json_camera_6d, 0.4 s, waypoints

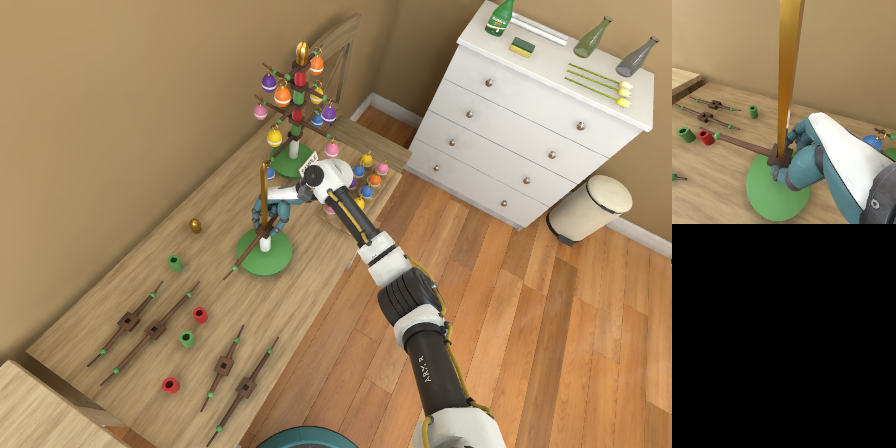R -174 9 875, -37 82 43, -87 -47 13, 17, tips 15 25 124, 15 69 125, 6 45 62, -10 43 56, -22 42 51. Base. Camera 904, 16 -51 -84
{"arm": {"position": [-0.174, 0.009, 0.875], "rotation": [-0.307, 0.327, -0.894, -0.875, -0.467, 0.130], "gripper": 0.017, "thumb": [0.015, 0.025, 0.124], "index": [0.015, 0.069, 0.125], "middle": [0.006, 0.045, 0.062], "ring": [-0.010, 0.043, 0.056], "little": [-0.022, 0.042, 0.051]}, "base": [0.000, 0.000, 0.000]}

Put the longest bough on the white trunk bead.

{"arm": {"position": [-0.174, 0.009, 0.875], "rotation": [-0.316, 0.327, -0.891, -0.870, -0.474, 0.135], "gripper": 0.023, "thumb": [0.015, 0.020, 0.124], "index": [0.015, 0.074, 0.126], "middle": [0.006, 0.044, 0.063], "ring": [-0.010, 0.044, 0.055], "little": [-0.022, 0.042, 0.051]}, "base": [0.000, -0.001, 0.000]}
